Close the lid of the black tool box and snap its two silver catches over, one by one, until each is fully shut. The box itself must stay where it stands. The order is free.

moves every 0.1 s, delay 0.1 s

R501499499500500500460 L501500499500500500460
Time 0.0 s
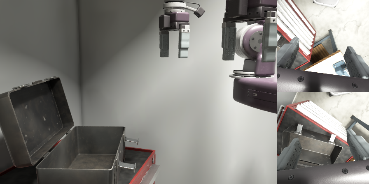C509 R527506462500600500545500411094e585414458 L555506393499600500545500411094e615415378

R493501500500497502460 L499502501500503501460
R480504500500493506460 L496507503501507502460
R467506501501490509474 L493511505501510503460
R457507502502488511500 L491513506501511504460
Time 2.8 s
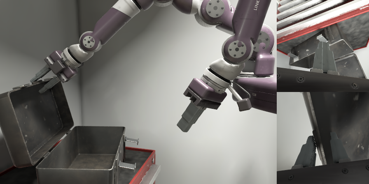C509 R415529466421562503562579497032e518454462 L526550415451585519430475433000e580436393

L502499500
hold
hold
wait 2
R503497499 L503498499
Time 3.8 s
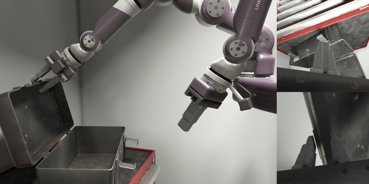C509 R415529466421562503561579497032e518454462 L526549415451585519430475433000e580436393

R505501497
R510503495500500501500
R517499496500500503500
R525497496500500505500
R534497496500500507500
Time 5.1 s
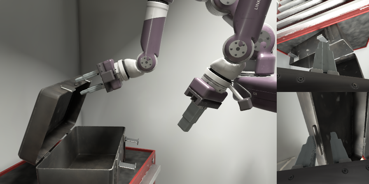C509 R452530464406534504534594499032e526445461 L526549415451585519430475433000e580436393

hold
hold
hold
R514506499500500500540 L498503502499503503500
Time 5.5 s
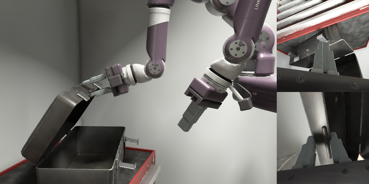C509 R456532463405531504531595499033e525447461 L526549415451585519430475433000e580436393

R525515498500500500540 L495508504498507505500
R530525498500500500538 L493511506497509506500
R529532498500500498500 L492512507496509507500
R525538499500500495500 L489513508496510508500
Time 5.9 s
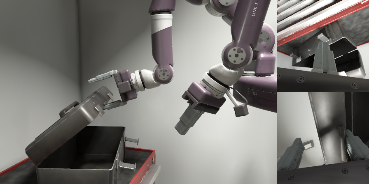C509 R464538463405532504532595499085e523452461 L524553416448583521426469440000e577440395

R522541499500500492500 L489514508495512509500
R521538499499500491500e487525501 L489516508495512510500
R521532498499500491500 L489517509494512510500
R518522498500500494500 L488516509494512510500
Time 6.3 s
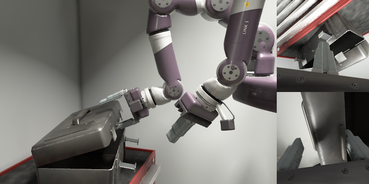C509 R473556463409541504541591498085e517464461 L518559420442577525422455455000e571448398

R516514499500500497500 L488516509494512511500
R513508499500500498500 L488517509493512511500
R511506499 L488517509493512511500
R510506499 L489515509494511511500
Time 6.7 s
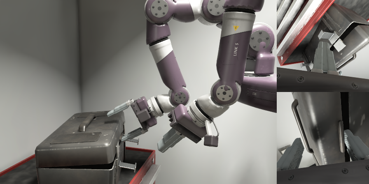C509 R479564463412547504547588498085e515470461 L512567425435571528424440475000e566459401

R511506499 L490515509494510511500
R515506498500500498500 L491513508494508510500
R520506498500500494500 L491512507494507509500
R521505499499500491500 L492510506495507507500
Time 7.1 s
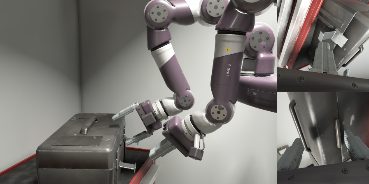C509 R484567462413548504548588498085e515474461 L507574429429563532432427492000e562470404

R520505499499500490500 L495508504496506506500
R512503499500500494500 L498504502497503504500
R505500499
hold
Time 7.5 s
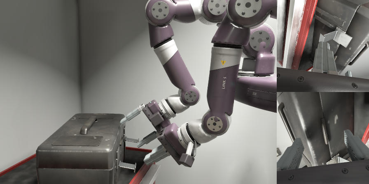C509 R491569462419558503558581498085e515471461 L504578431426559534438421503000e561477405

hold
R513518508501502498460
R526537517503503496460
R529543523504505496460
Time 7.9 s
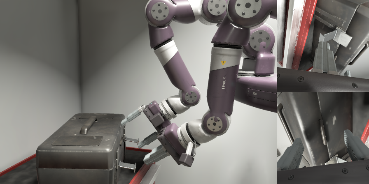C509 R493572463420560505560580498080e515474462 L504578431426559534438421503000e561477405

R526540527504506497460 L501499500
R520532529505507497460
R512521529505507497500
R501510533505507498500
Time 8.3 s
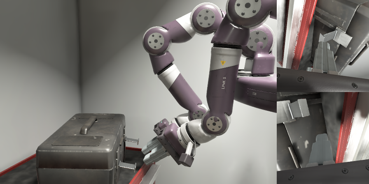C509 R503590475424563515563578497000e515494473 L504578431426559533438421503000e561477405

R492501537506507499500
R492490528
R497480514502502500500
R498470504e498470501
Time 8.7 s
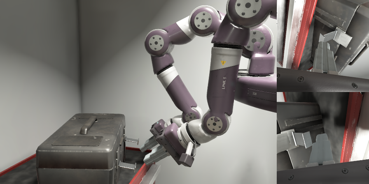C509 R501591489426563525564577497000e518493484 L504578431426559533438421503000e561477405

R495464500
R489466499
R484474500499499500500
R482482500
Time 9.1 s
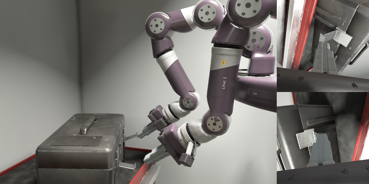C509 R499578490427563527565576497000e518478483 L504578431426559533438421503000e561477405

R483489500
R493494500 L500499504501500500500
R504495499 L499498509501501500500
R512489498 L499497516502502500500
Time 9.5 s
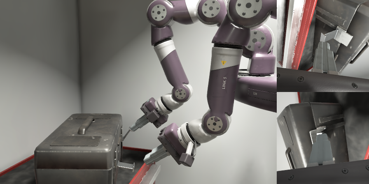C509 R493572491427563525565576497000e519470482 L504578432426559534438421502000e561477405

R515480498500500499500 L499497525502503500500
R510468497499499495500 L497496532503504500500
R500458496498498491500 L495496537503504500500
R485460495497498489500 L495497539503504500500
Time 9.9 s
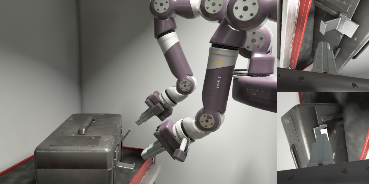C509 R497564490429566525567574497000e523460482 L502577442428558539438421503000e562478409

R472468494495497488500 L495497539504504500500
R460476493494496488500 L495497536503504500500
R452482493495496488500 L495497532503503500500
R449488490495497487500 L497498532503503500500
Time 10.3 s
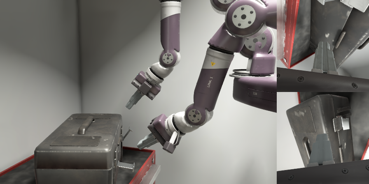C509 R486550488440578517579561497000e533438474 L499576459430556545438421503000e565482416

R450493485494497487500 L498498534503504500500
R452497482494497487500 L498498534503504500500
R454502481495498487500 L498498535502503500500
R462511481497499490500 L496497533502503500500
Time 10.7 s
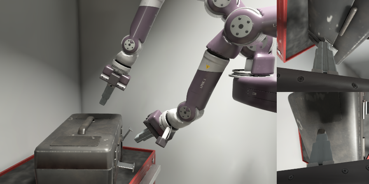C509 R464547483456590508590544496000e529439470 L497576474433554551438421502000e567487421

R471519485498499494500 L495497531502503500500
R487524492498499498500 L494496525502502500500
R502526497 L493495521
R511520499 L491494515
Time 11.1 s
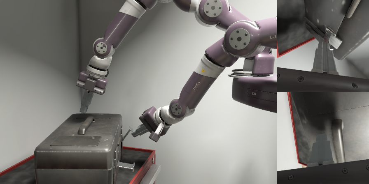C509 R450554477466594505594534496000e519451468 L494576487435553555438422503000e569494425

R514511499 L489493510
R517511499 L489495506
R519512499 L490497505
R521513498499501495500 L493500505
